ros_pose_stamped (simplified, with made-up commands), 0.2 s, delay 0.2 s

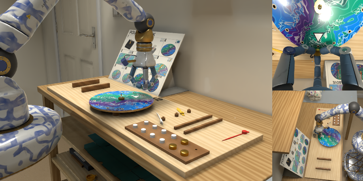R 570 19 69, -1 0 -100, 50 87 0, 14, tips 0 -15 132, 13 8 132, -13 7 132. Base. Camera -52 -783 355, 57 78 -28, 81 -59 -1
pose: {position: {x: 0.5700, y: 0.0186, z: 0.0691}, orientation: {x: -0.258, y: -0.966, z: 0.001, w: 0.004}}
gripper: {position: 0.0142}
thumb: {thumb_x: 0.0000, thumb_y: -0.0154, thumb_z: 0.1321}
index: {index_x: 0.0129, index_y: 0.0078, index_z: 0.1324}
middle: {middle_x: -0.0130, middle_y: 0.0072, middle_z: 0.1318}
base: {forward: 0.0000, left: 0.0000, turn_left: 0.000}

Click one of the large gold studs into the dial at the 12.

pose: {position: {x: 0.5692, y: 0.0198, z: 0.0472}, orientation: {x: -0.258, y: -0.966, z: 0.001, w: 0.004}}
gripper: {position: 0.0000}
thumb: {thumb_x: 0.0000, thumb_y: -0.0043, thumb_z: 0.1250}
index: {index_x: -0.0021, index_y: -0.0021, index_z: 0.1212}
middle: {middle_x: 0.0010, middle_y: -0.0008, middle_z: 0.1208}
base: {forward: 0.0000, left: 0.0001, turn_left: 0.000}
